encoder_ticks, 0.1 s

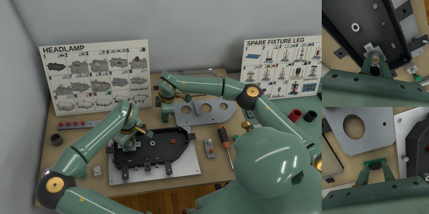R joints 114 -6 -103 54 -107 100 -46, 605 52 23, 0 0 -100, -96 28 0, 35. L joints 126 51 -107 111 -112 102 -122, 512 244 54, 0 1 -100, -52 85 1, 23. Torso joints 170. Base. Camera 89 314 902, 52 -24 -82, -37 -93 4
3348,1975,876,2659,834,3184,1521,35,3484,2632,826,3314,778,3203,655,23,170,0,0,2048

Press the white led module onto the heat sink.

3348,1976,877,2660,834,3184,1522,35,3485,2632,826,3314,778,3204,655,0,170,0,0,2048
